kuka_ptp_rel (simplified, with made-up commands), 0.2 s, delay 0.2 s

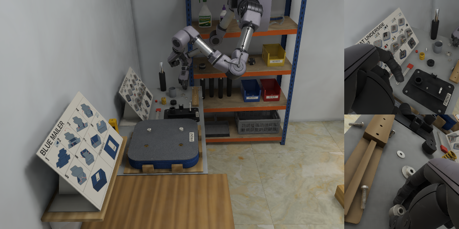R joints 21 13 41 54 -66 -104, 431 -298 20, 0 -1 -100, 27 96 -1, 16, tips 15 30 124, 22 60 125, 5 62 125, -11 40 59, -27 38 54. L joints 19 43 120 79 -102 9, 432 302 462, -36 -22 -91, -79 58 17, 20, tips 16 -22 108, 23 -71 110, 5 -43 74, -11 -40 66, -27 -38 60. Torso joints 647. Base. Camera 368 1936 1143, 7 -85 -52, -100 -4 -7

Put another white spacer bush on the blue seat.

R: PTP_REL {A1 -2.66, A2 0.34, A3 6.40, A4 -0.66, A5 -2.10, A6 3.46}
R: GRIP(1.3)
L: GRIP(19.8)
